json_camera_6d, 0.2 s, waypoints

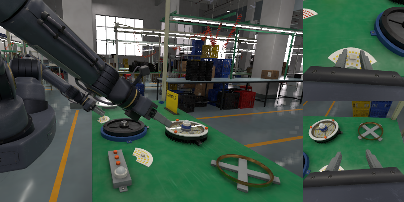R 29 58 551, 68 50 53, 50 21 -84, 64. L -321 82 1134, 76 60 25, 14 23 -96, 33. Base. Camera 385, 3 -97 -22
{"right": {"position": [0.029, 0.058, 0.551], "rotation": [0.532, -0.840, 0.110, 0.502, 0.208, -0.840], "gripper": 0.064}, "left": {"position": [-0.321, 0.082, 1.134], "rotation": [0.632, -0.769, -0.093, 0.136, 0.228, -0.964], "gripper": 0.033}, "base": [0.000, 0.000, 0.000]}

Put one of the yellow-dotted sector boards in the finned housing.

{"right": {"position": [0.029, 0.058, 0.551], "rotation": [0.532, -0.840, 0.110, 0.502, 0.208, -0.840], "gripper": 0.064}, "left": {"position": [-0.317, 0.100, 1.139], "rotation": [0.634, -0.768, -0.097, 0.127, 0.227, -0.965], "gripper": 0.033}, "base": [0.000, 0.000, 0.000]}
